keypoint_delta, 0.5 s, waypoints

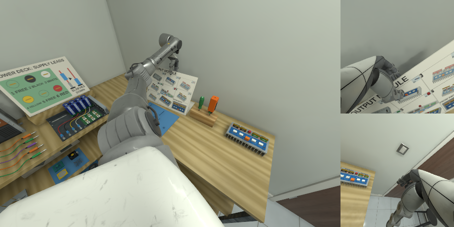R 472 255 104, 0 100 0, 89 0 46, 104, tips 9 -10 133, 25 112 135, 7 113 135, -11 113 131. L 20 404 865, -12 97 -19, -52 -22 -83, 32, tips 15 -26 134, 26 -74 135, 7 -74 135, -11 -43 71. Base. Head 63 45. Camera 660, 0 71 71, 100 0 0

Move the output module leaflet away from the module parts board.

R500500500500500500500500500 L502517503494493490488498481t500499500i499501500m500501500r500500500 B500500500
